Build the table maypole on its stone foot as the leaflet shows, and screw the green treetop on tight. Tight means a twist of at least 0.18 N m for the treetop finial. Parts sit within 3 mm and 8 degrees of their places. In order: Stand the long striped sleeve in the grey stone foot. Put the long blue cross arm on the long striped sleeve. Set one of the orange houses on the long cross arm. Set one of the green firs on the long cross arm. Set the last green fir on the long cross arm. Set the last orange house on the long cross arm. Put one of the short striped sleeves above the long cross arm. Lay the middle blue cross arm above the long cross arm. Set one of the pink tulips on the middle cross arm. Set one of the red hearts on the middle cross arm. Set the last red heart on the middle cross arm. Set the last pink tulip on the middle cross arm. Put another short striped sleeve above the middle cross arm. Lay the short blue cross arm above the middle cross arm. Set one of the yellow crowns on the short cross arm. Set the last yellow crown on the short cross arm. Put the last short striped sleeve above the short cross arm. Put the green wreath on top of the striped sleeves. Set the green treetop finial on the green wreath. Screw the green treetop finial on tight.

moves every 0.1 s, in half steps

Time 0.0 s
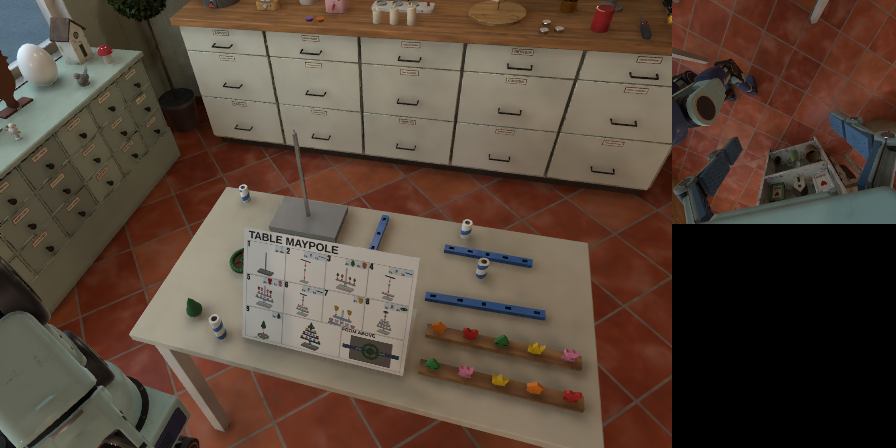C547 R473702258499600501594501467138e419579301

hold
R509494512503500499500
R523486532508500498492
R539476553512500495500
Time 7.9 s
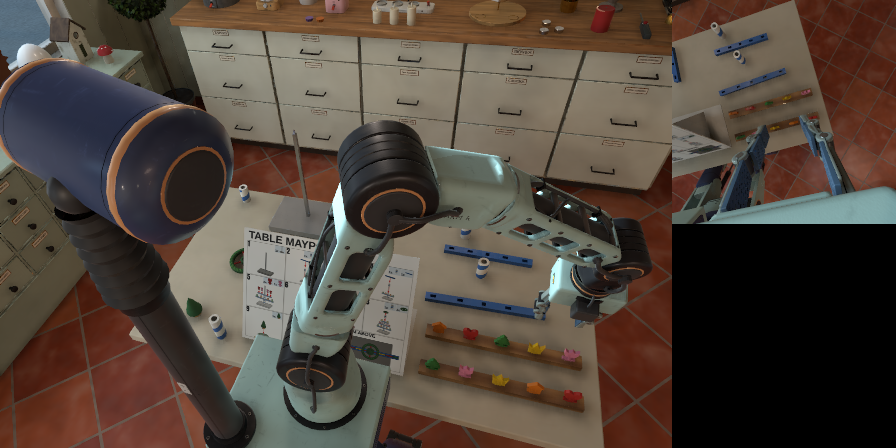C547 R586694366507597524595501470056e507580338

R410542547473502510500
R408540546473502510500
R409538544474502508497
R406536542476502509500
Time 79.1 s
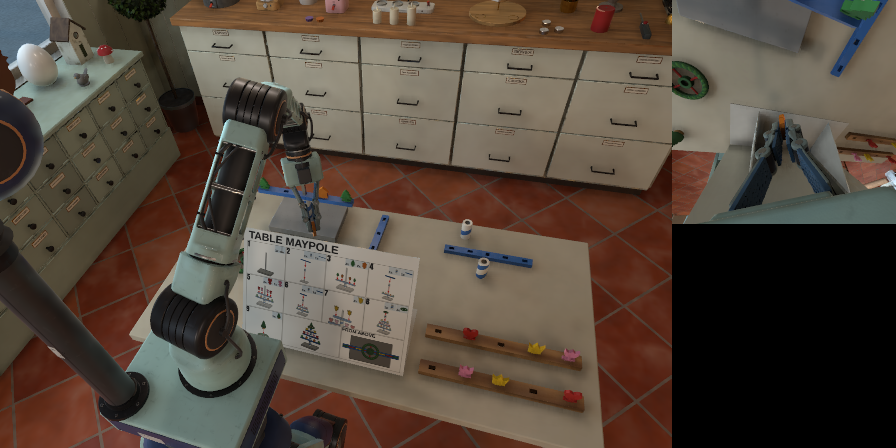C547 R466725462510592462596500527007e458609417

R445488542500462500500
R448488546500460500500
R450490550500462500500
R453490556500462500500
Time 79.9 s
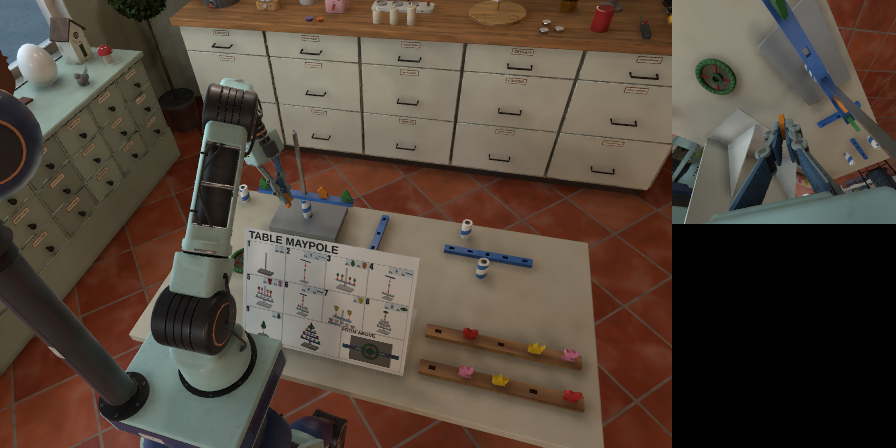C547 R447721486529592473565502576007e444617428

R482492575501462498500
R484492579501460498500
R488494576501462498500
R491508567501466498500
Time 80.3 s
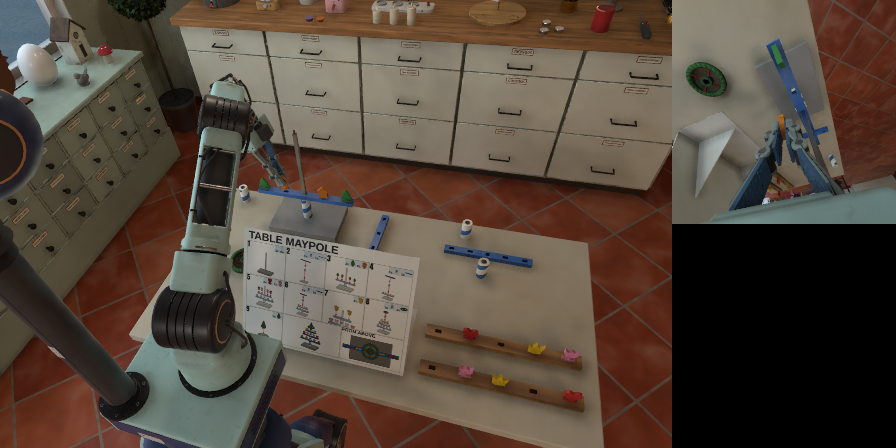C547 R444719503537591482541502591007e438626434

R492524553503472499500
R495540532503484499500
R500542512502494501500
R502528501
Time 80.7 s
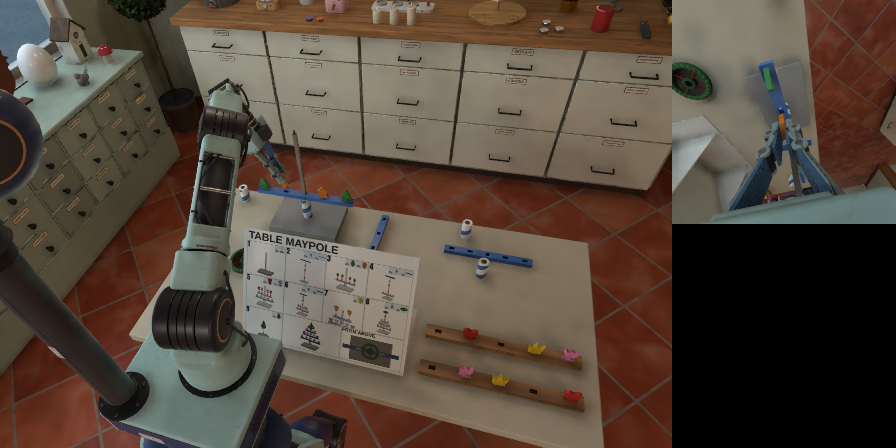C547 R443726510539591487529501596007e435634438

R501510498
hold
hold
R500504500501500498500
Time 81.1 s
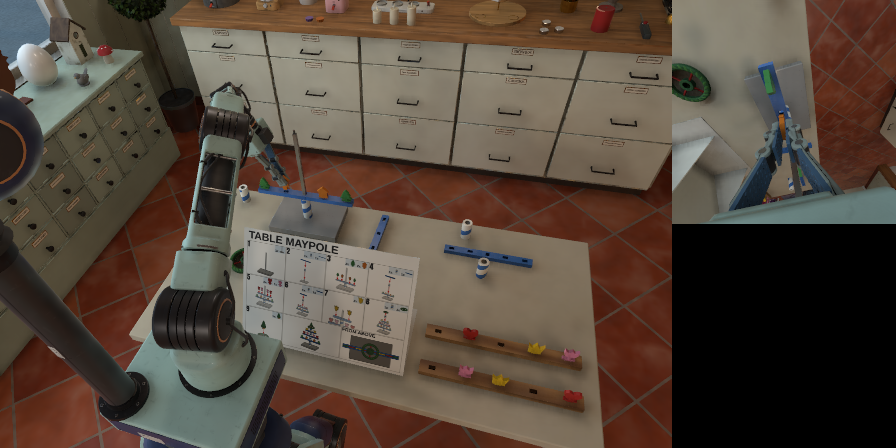C547 R443728510538591488529501596007e436634438

R499510497502498497500
R499516497
R501516498
R502518501
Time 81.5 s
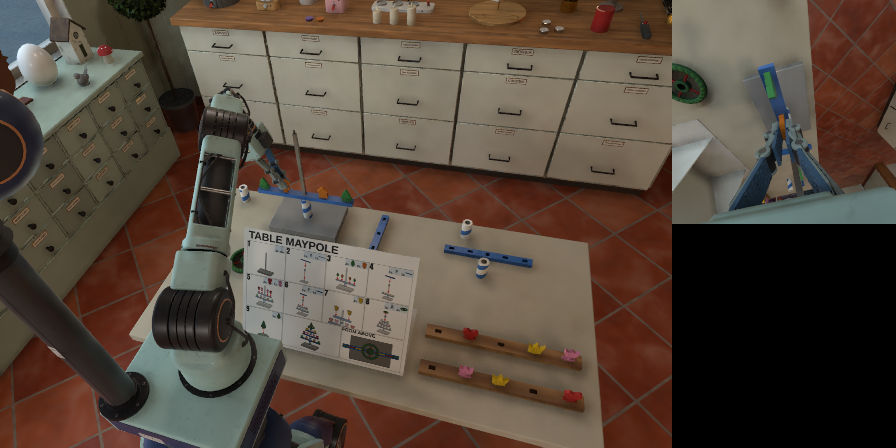C547 R443731510540591489528500596007e435634438

R500518500
R500512500
hold
hold
hold
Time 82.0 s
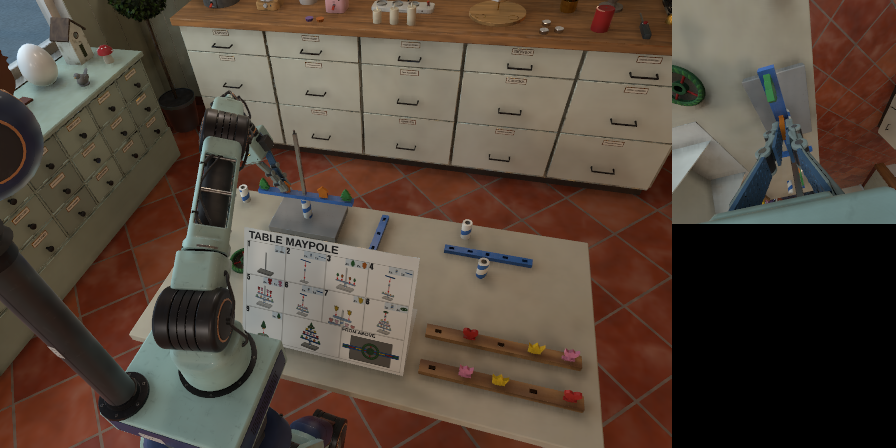C547 R443733510540591489528500596007e435635439

R500500500500500500519
hold
hold
hold
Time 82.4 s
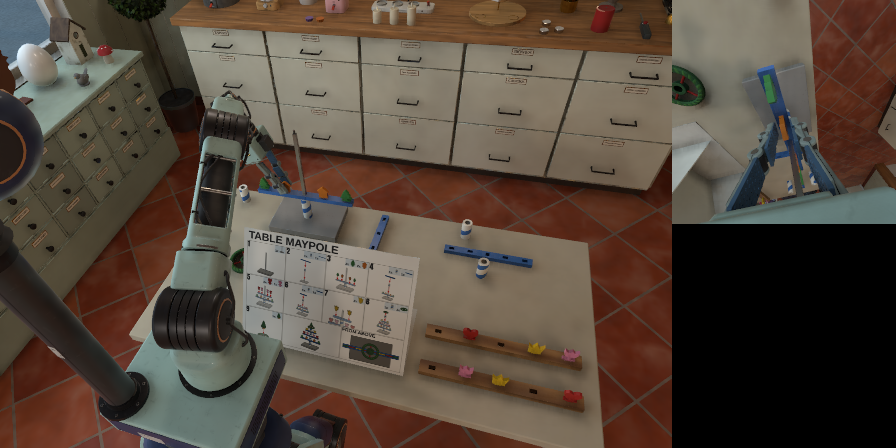C547 R443733510540591489528500596026e435635439

R497496501
R489478503
R481458505
R478450506e493488496
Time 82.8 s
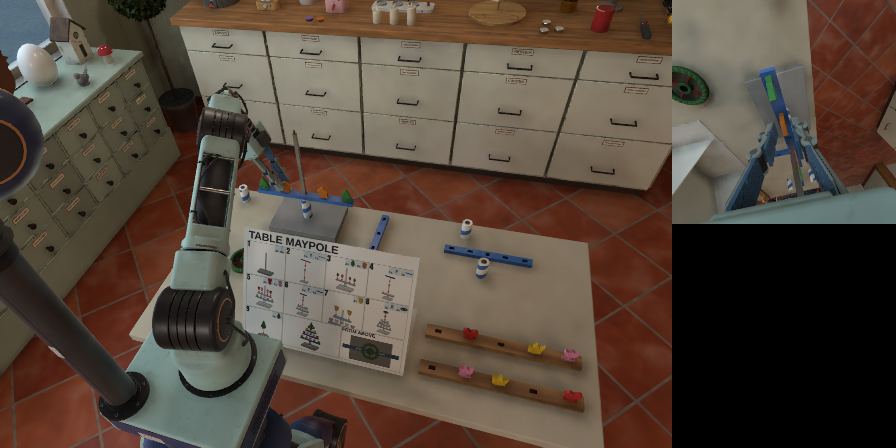C547 R441728510540591489528499596026e434634438

R482458503
R491476504
hold
R500500500
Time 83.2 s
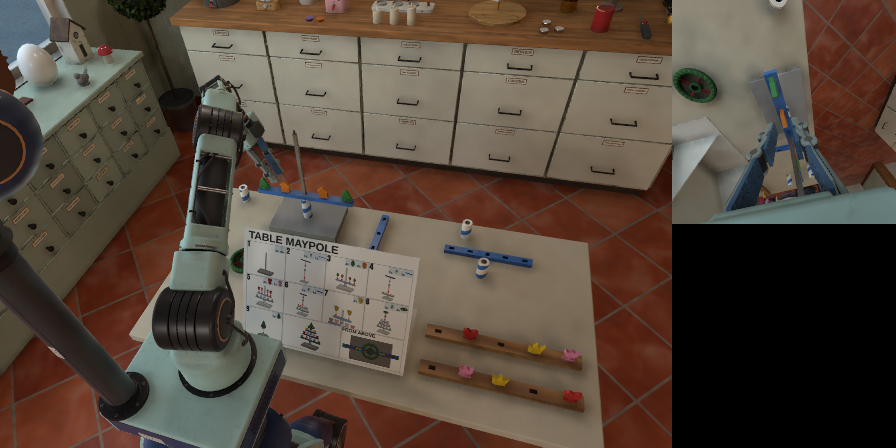C547 R438723511540591489528500596026e433632438

hold
hold
hold
R496496500500508504500
R488492500501516510500
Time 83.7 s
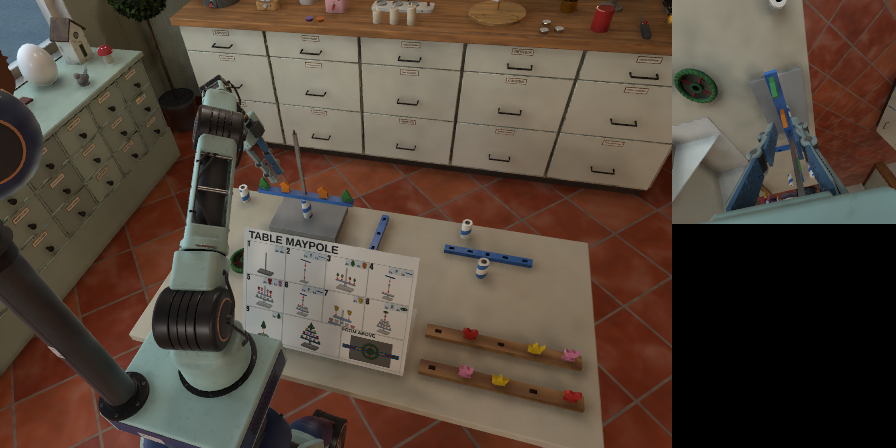C547 R438722511539591488530500595026e433633438

R485488503504524514500
R481488501505530515500
R478488501507532516500
R476490505509532517504
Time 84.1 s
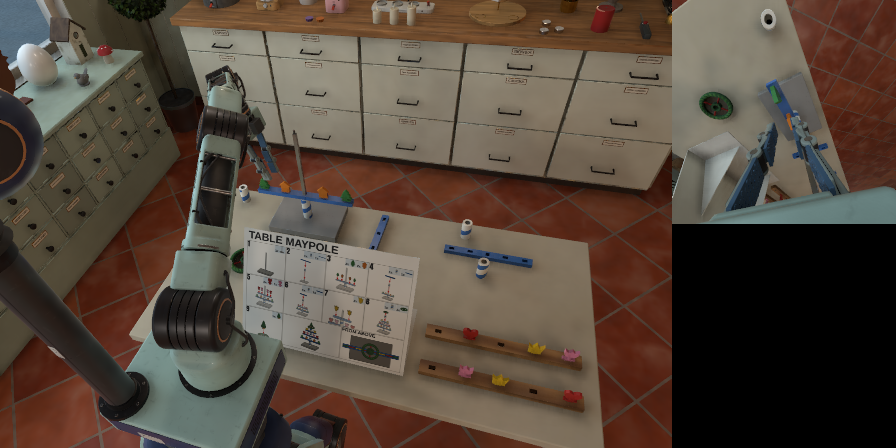C547 R434720511526595485549501587026e435633438

R477492507510532515500
R478494510511534513507
R476496514511534513500
R477498516511532513503
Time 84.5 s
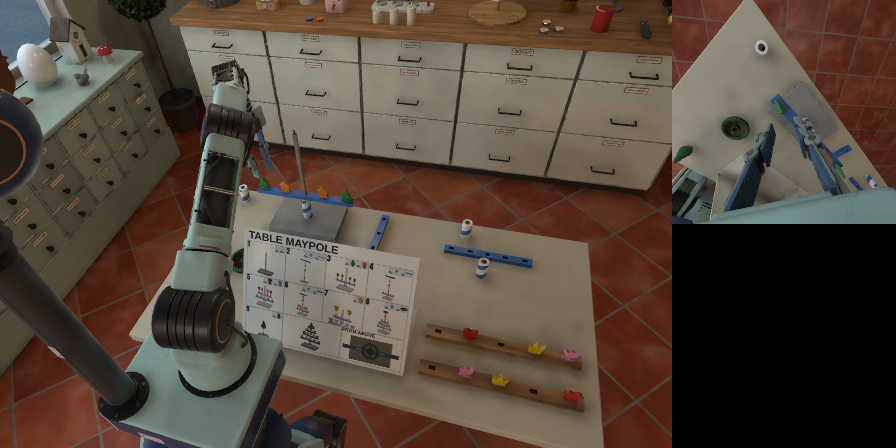C547 R429718514512598488569500572033e437632437

R477502519512532512500
R478504522513532510504
R477508524513532510500
R477510524514534508503
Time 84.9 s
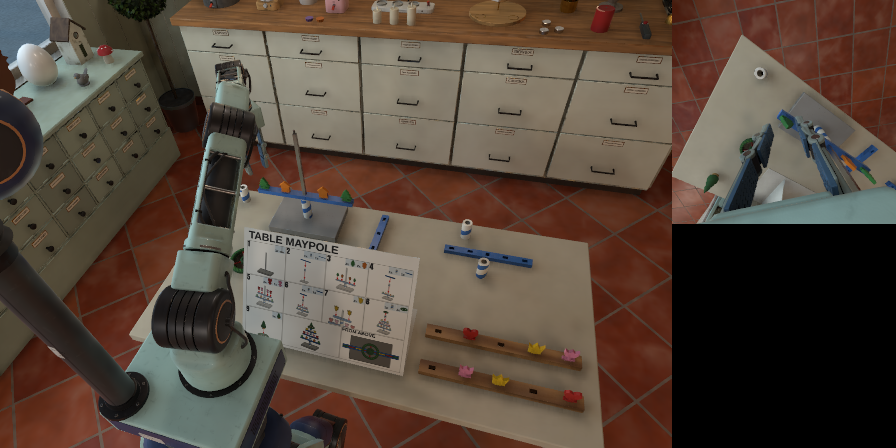C547 R424719518503600495585500553040e439631437

R477512524514534508500
R477514524515532506503
R478518522515532506500
R478518522516532505503
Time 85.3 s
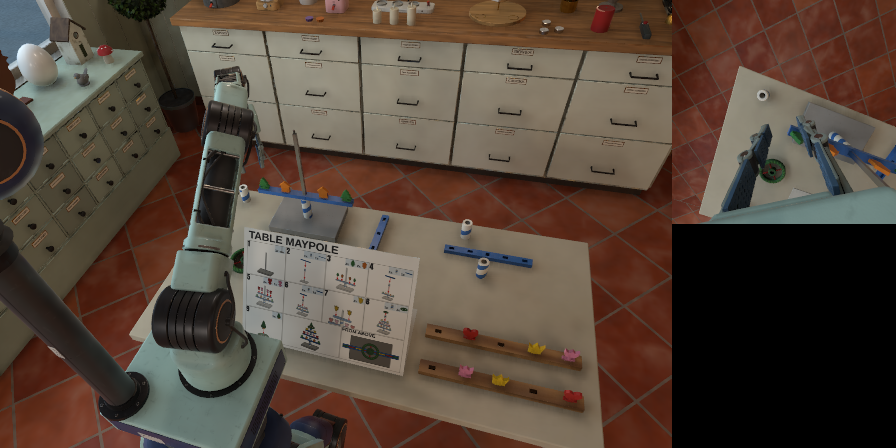C547 R419723523498600505595500530046e438629436

R480518518516532505500
R478522517517534503500e494486494
R481524517515534502500
R479524516516532500500
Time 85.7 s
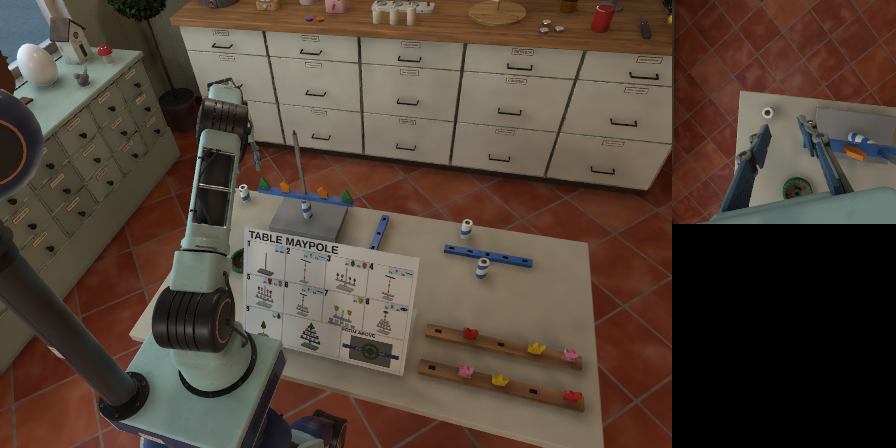C547 R415727527499599516600500508049e436627435

R480522514516532500500
R482524510517534498500
R485526510515534497500
R483526509514532496500
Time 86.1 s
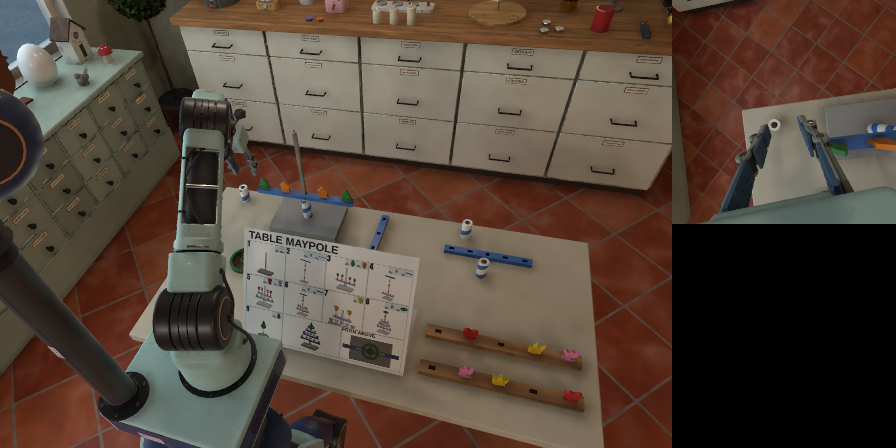C547 R411733530506596528598500480049e428625434

R483528509515532495500
R484526507515532495500
R484526504515534495500
R486526504514534492500
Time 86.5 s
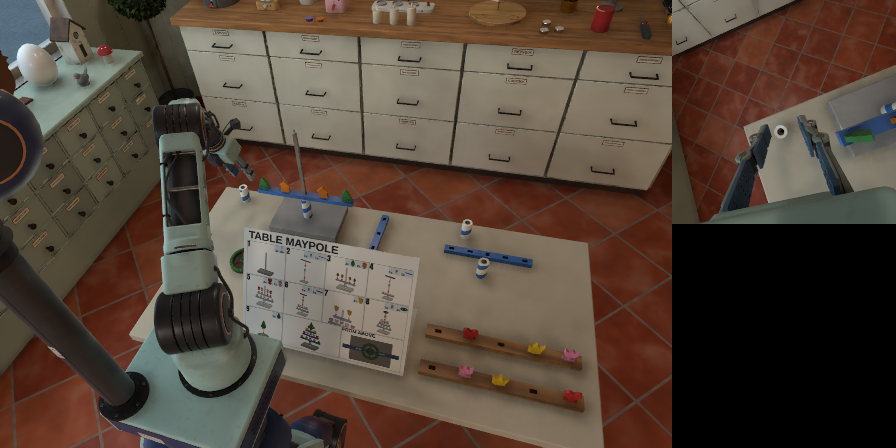C547 R407739531518592535590500456049e415627434

R486528504512532491500
R486526504512532491500
R489520503511528493500
R492514502507518495500
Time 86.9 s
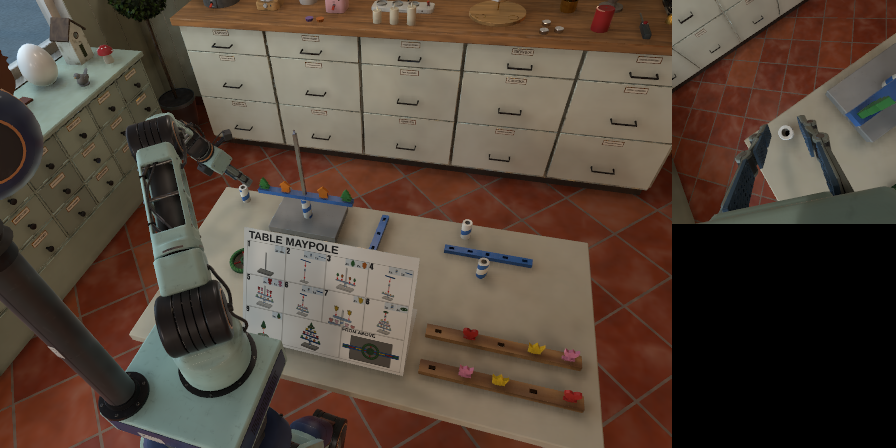C547 R405744532532587537577499437049e402635434

R496508500504510498500
hold
hold
hold
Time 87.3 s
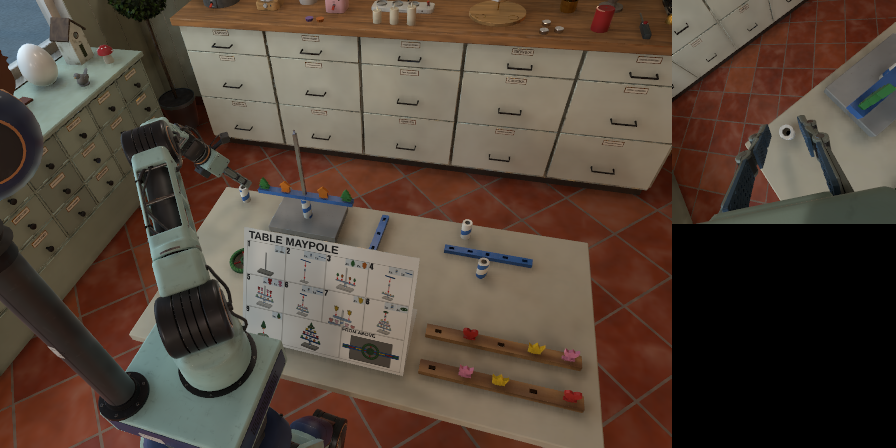C547 R404745532534586537574499433049e399637434

R500516500
R500532500
R501544498
R500542500
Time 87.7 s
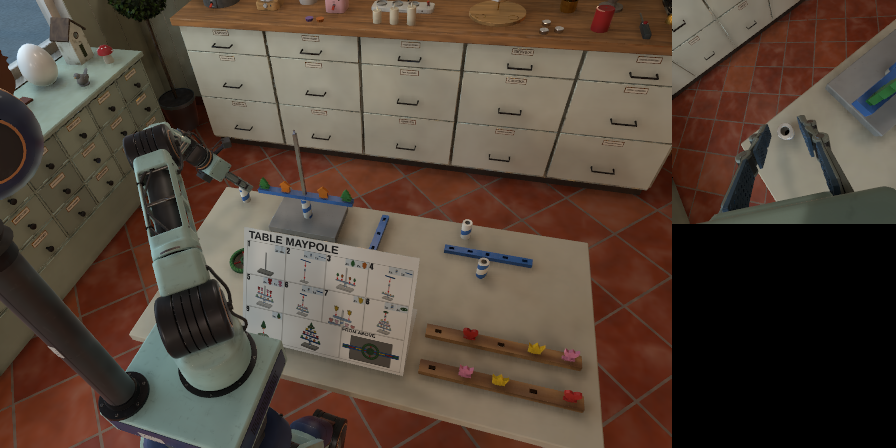C547 R404751532534586537574499433049e399640435

R500540500
R500532500
R501520498
hold
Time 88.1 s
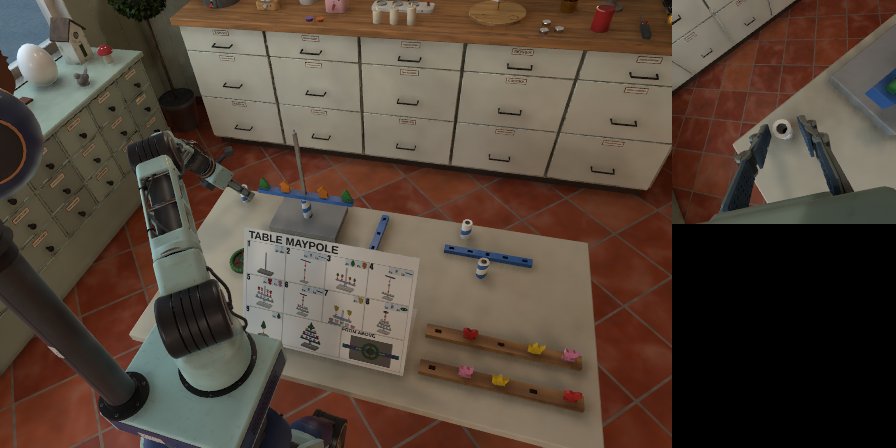C547 R404758532534586537574499433049e398645436

R500500500
hold
R500500500500500500460
R500500500500500500460
R500500500500500500460
